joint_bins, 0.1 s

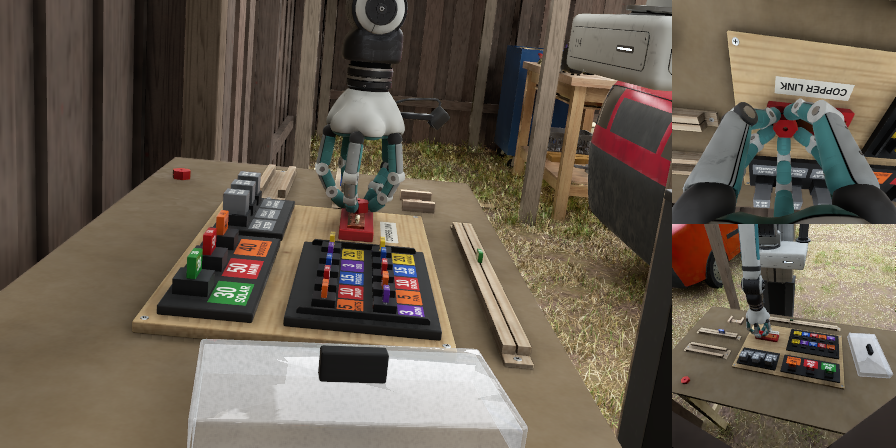R joints -6 38 125 -1 17 -32, 461 44 906, 0 -1 -100, 77 64 -1, 26, tips 0 -20 147, 19 -12 146, 10 20 146, -12 16 146, -18 -6 146. Torso joints 814. Base. Camera 518 1090 1153, -3 -96 -26, -100 0 8

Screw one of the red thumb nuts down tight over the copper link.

127 128 128 126 129 121 52 128 124 129 131 127 128 130 130 128 126 130 128 125 127 128 128 128 128 128
